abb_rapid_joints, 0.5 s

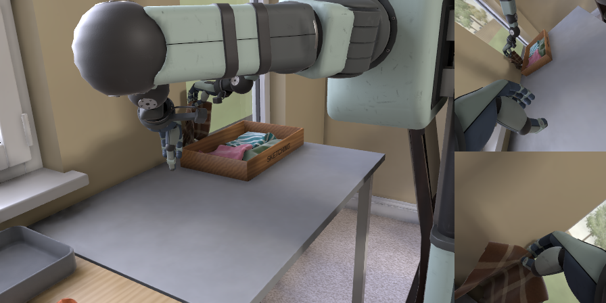R joints 104 16 3 68 -15 36 -20, 736 -286 913, 60 -1 -80, 80 0 60, 0, tips 13 38 102, 16 51 105, 4 49 104, -10 46 103. L joints 99 74 73 129 40 0 -94, 408 184 932, 5 -8 -100, -54 84 -9, 40, tips 12 -13 104, 18 -66 105, 3 -65 106, -10 -66 102. Torso joints 744. Base. Camera -142 781 1223, 54 -77 -33, -83 -56 -4
T_ROB_R: MoveAbsJ [103.9,15.6,2.7,68.3,-14.6,36.1,-19.5], vmax, fine, tool0;
T_ROB_R: g_MoveTo 0.0;
T_ROB_R: Set_thumb [13.5,38.0,101.8];
T_ROB_R: Set_index [16.4,50.6,104.8];
T_ROB_R: Set_middle [3.7,48.9,104.1];
T_ROB_R: Set_ring [-10.4,46.0,102.6];
T_ROB_L: MoveAbsJ [99.2,73.9,73.3,128.7,39.9,-0.1,-94.4], vmax, fine, tool0;
T_ROB_L: g_MoveTo 39.9;
T_ROB_L: Set_thumb [12.1,-13.1,104.5];
T_ROB_L: Set_index [17.6,-65.7,105.1];
T_ROB_L: Set_middle [3.4,-65.4,105.6];
T_ROB_L: Set_ring [-10.4,-66.2,102.2];
Set_torso [743.8];
Set_base [0.0,0.0,0.0];

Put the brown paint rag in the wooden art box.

T_ROB_R: MoveAbsJ [103.8,16.0,1.6,73.7,-16.0,39.0,-20.6], vmax, fine, tool0;
T_ROB_R: Set_thumb [15.5,52.2,94.7];
T_ROB_R: Set_index [16.5,37.6,99.8];
T_ROB_R: Set_middle [4.0,44.6,102.1];
T_ROB_R: Set_ring [-10.4,45.9,102.5];
T_ROB_L: Set_thumb [12.2,-12.9,104.5];
T_ROB_L: Set_index [17.5,-65.8,105.1];
T_ROB_L: Set_middle [3.4,-65.5,105.5];
T_ROB_L: Set_ring [-10.4,-66.6,102.2];
Set_base [0.1,-0.2,0.0];
